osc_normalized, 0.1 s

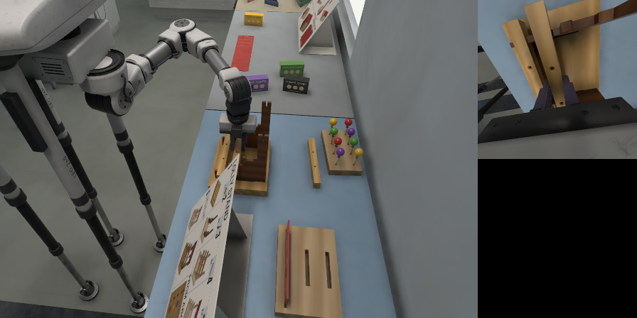R 596 68 101, 0 0 -100, 100 6 0, 22. Base. Camera 745 -713 856, -13 69 -71, 98 18 -1

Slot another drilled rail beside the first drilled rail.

[0.000, 0.000, 0.000, 0.000, 0.000, 0.000, 0.08, 0.000, 0.000, 0.000]
